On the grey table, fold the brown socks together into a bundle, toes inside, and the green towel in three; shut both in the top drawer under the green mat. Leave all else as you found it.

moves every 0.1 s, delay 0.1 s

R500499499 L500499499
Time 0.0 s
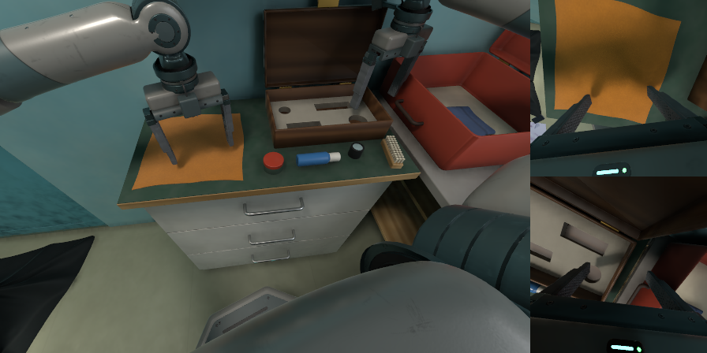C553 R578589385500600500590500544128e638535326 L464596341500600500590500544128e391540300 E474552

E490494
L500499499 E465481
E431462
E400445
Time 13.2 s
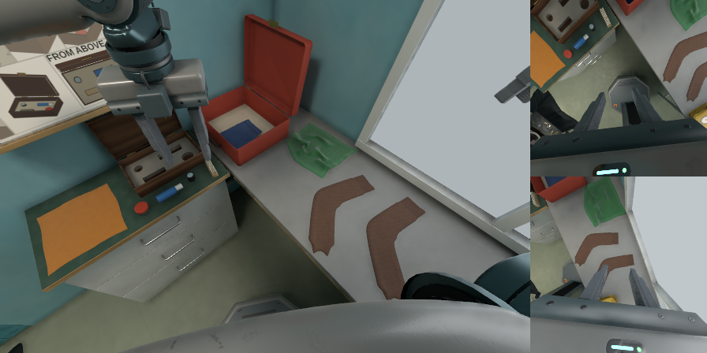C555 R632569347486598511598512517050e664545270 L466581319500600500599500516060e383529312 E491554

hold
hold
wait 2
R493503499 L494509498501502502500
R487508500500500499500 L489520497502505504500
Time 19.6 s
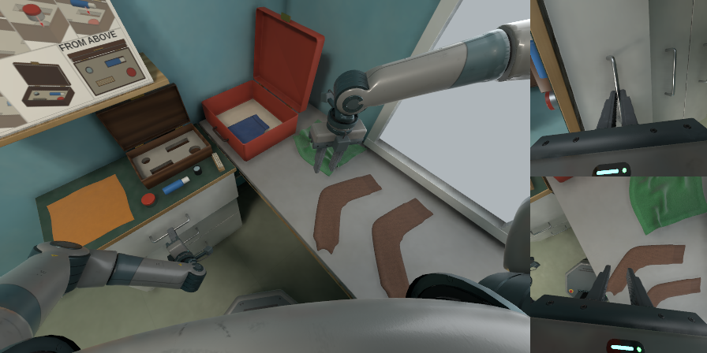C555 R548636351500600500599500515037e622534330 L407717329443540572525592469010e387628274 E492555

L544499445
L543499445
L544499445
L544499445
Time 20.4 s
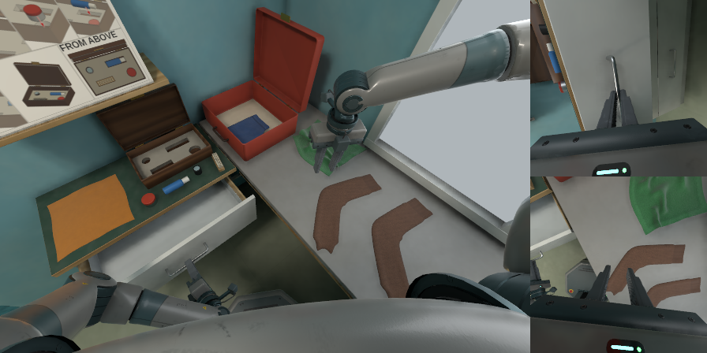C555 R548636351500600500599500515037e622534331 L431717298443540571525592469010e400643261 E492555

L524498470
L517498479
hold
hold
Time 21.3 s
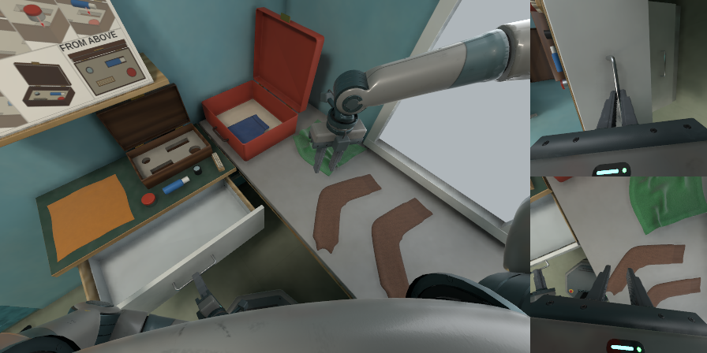C555 R548636351500600500599500515037e622534331 L439717288443541571526591468010e404648247 E492555

hold
hold
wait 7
R497499502 L501499498500500500520
R493500505500501500500 L504498495500501500527e500502490
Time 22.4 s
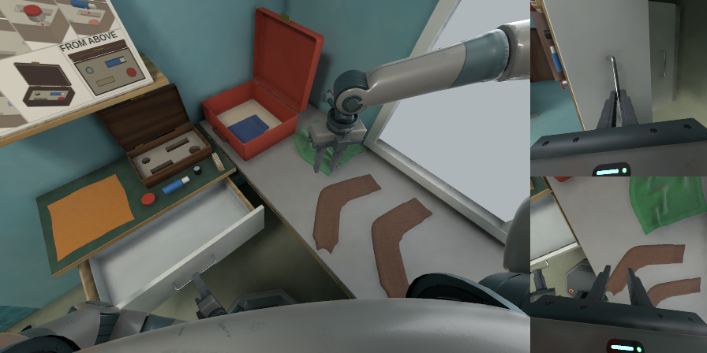C555 R547637351500600500599500515037e622534331 L439717288443541571526591468010e404648248 E492555

R488501508500502500500 L509494489e501504478
R483502511 L513491483499501499500e501506468
R479503514500503500500 L515485480494500495500e494502467
R475503518500503500500 L514480481489500491500e484498469
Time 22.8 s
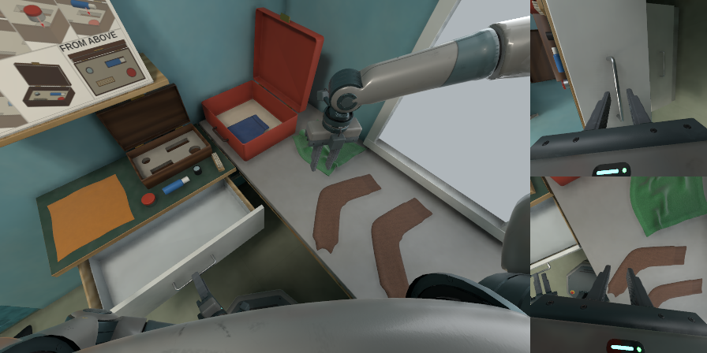C555 R544637354500600500599500513037e617534334 L442715285444542571526591467037e404649240 E492555

R471504522500504500500 L510477486483500486500e473491472
R467505525500504500500 L505477492479500483500e466487474
R465505526501504500500 L502477496477501481500e464483483
R465505525501504500500 L501476498476501480500e464482495
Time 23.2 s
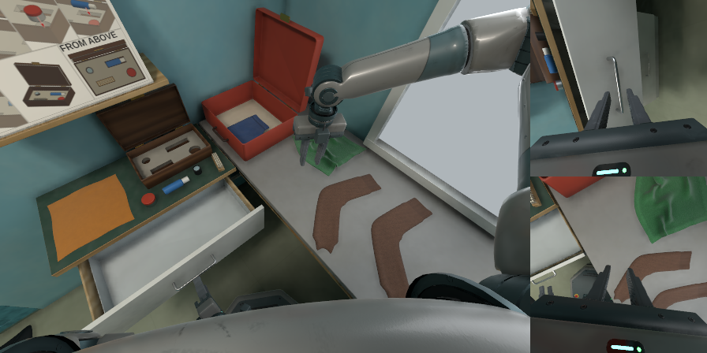C555 R535639361500600499600500509037e607536340 L445709281451563561539578451037e395646231 E492555

R465505526501504501500 L502475499476500480500e466481506
R465505526501504501500 L504473500476499480500e469481513
R465506526500505501500 L507469502477497479500e475482518
R466505527501505500500 L511464504477494479500
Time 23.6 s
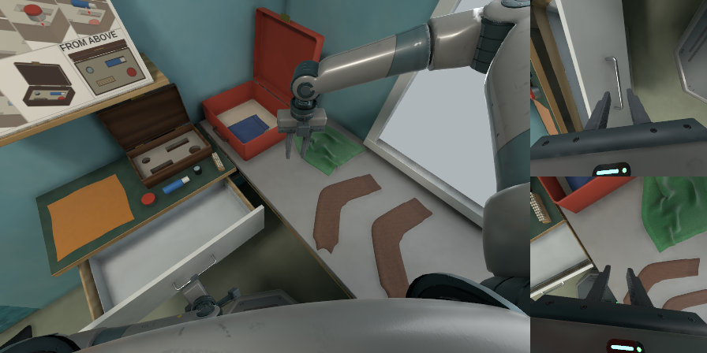C555 R524641370500600500600500504037e595538345 L446701280467585540554552433037e385640234 E492555

R466505526500505500500 L517456512480488479500
R466505526501504500500 L524450520483483481500e513503537
R470504523501503501500 L527451525489480485500e515498557
R475504519501503501500 L527457525493480490500e510486576
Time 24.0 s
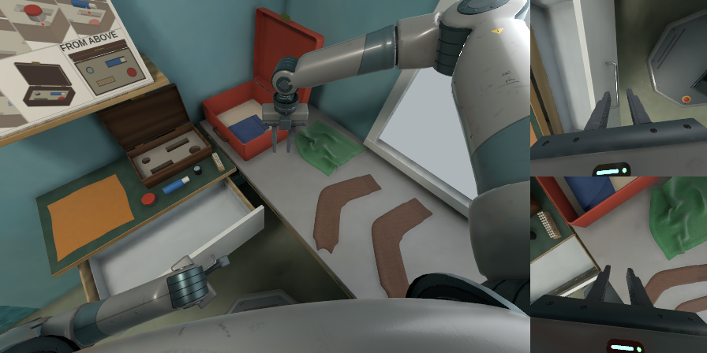C555 R515642377500600499600500500037e587540348 L450690284483596520569527432037e384639240 E492555

R479503516 L525463524495481493500e505475584
R478503517501503500500 L527466529495480494500e509471585
R474504520500504500500 L534466537495477494500e517469586
R471504522500504500500 L542469547495475493500e524464587
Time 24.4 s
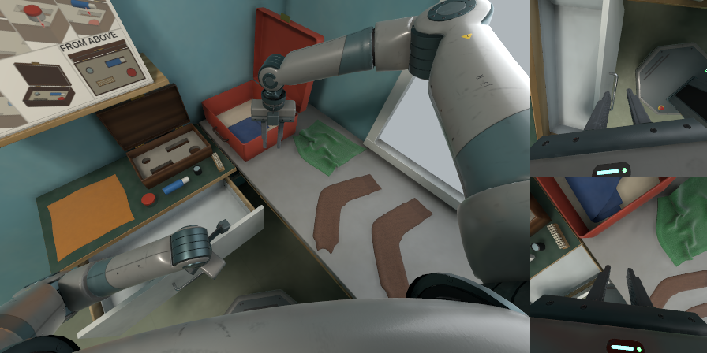C555 R506644384500600500600500496037e575544350 L459676293490599510586513450037e388632270 E492555

R471504522500504500500 L549474554495475493500e527457586
R474504520501503500500 L551481556496477493500e527452580
R477503517501503500500 L550487555496479493500e526450571
R481502513 L543491548497482494500e524458555
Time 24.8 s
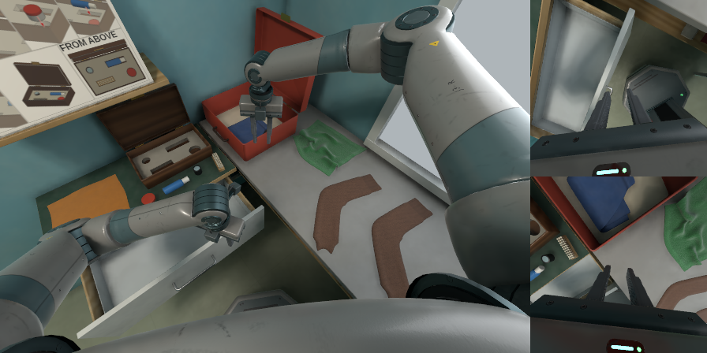C555 R498646390500600499600500492037e567547351 L472669308495600503595506471037e395622290 E492555

R485501510501502501500 L535494538498486495500e521472536
R490500507 L524496526499491497500
L513498514499495498500
hold
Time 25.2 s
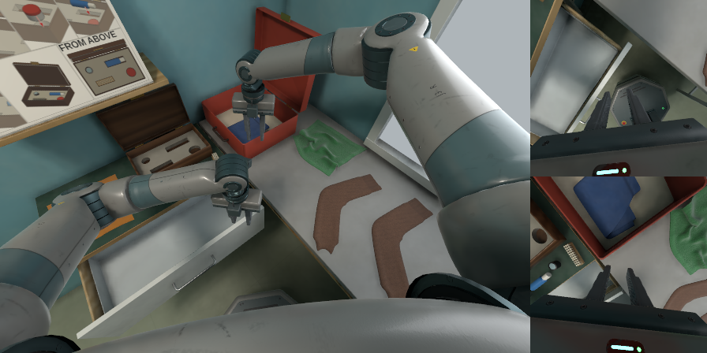C555 R492647394500600500600500490037e560549351 L485667322500600500599500488037e403611305 E492555

hold
hold
hold
hold
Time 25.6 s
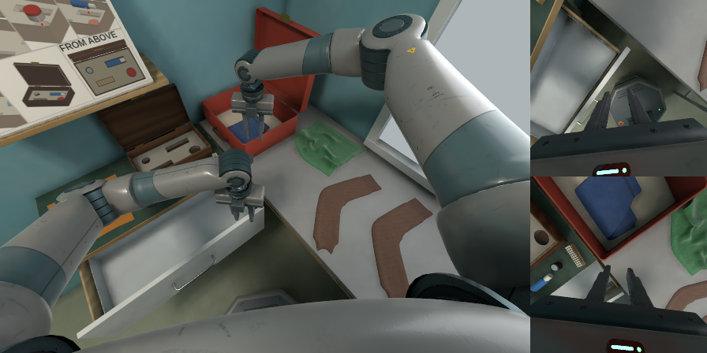C555 R492647395500600500599500490037e560549351 L485667323501600499599499489037e403611305 E492555

hold
L501499499
L501499498
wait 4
B500500494
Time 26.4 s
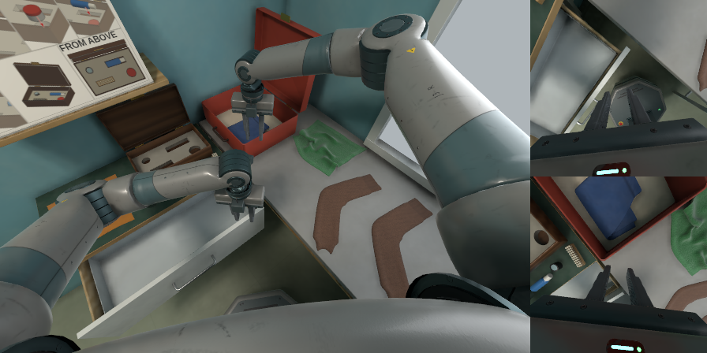C555 R492647395500600500599500490037e560549351 L485667323501600499599499489037e404611305 E492555

B500499483
B501499469
B501498458
B502498447
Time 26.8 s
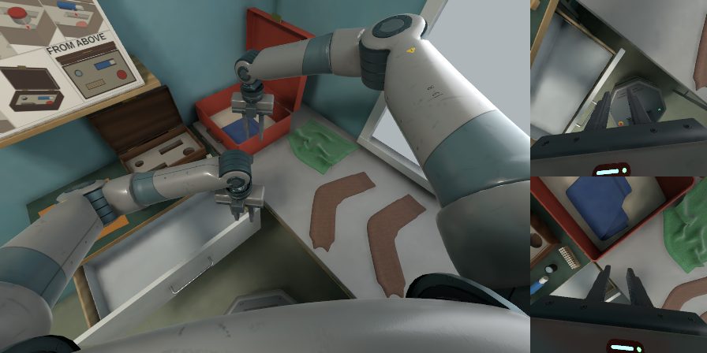C555 R492647395500600500599500490037e563549350 L486667323501600499599499489037e406611307 E492555

B502498439
B502498431
B501497426
B502497423
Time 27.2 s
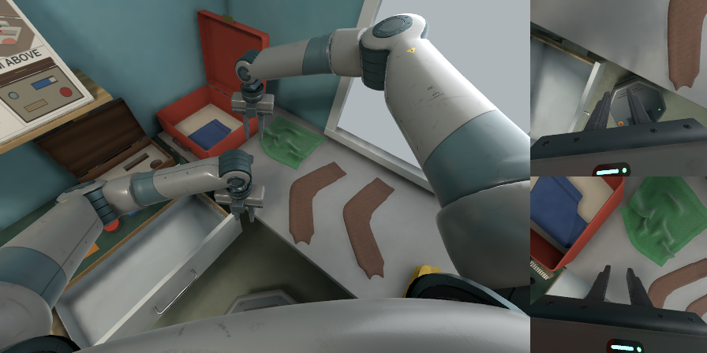C555 R492647395500600500599500490037e560549351 L486667323501600499599499489037e404611305 E492555

B502497422
B502497422
B502497425
B502497431
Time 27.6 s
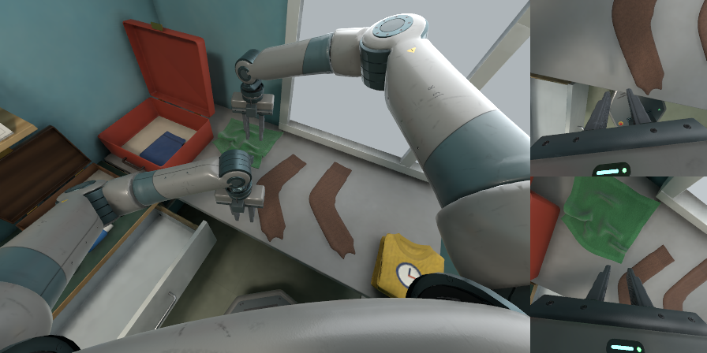C555 R492647395499600500599501490037e560549351 L486667323500600499599499489037e404611305 E492555

B501497439
B501498448
B501499458
B501499470
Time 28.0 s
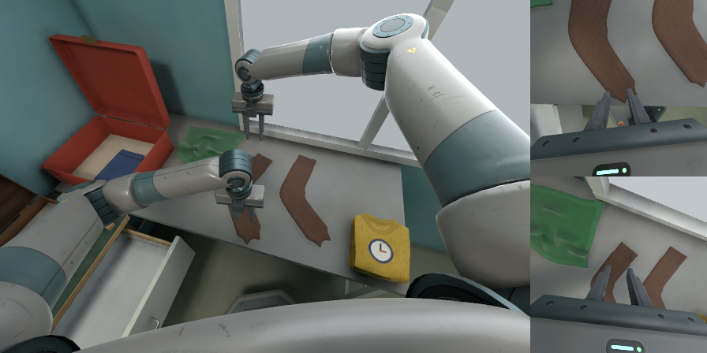C555 R492647394499600500599501490037e559549351 L485667323500600499599500489037e403611305 E492555

B500499483
hold
hold
hold
